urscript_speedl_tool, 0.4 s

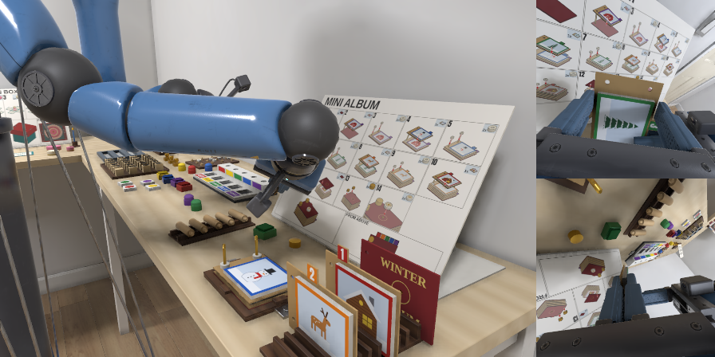R 16 185 662, -14 51 85, -90 -43 11, 7. L 31 140 719, 90 43 -12, 4 -35 -94, 88. Base. Camera 317, 0 26 97, 100 2 0

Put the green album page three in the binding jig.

speedl(in_tool([0.000, -0.001, 0.000, 0.00, 0.00, 0.00]), a=5) # right
rq_move(190) # right
speedl(in_tool([-0.002, -0.001, 0.002, 0.00, 0.00, 0.00]), a=5) # left
rq_move(56) # left
set_base([0.000, 0.000, 0.000])
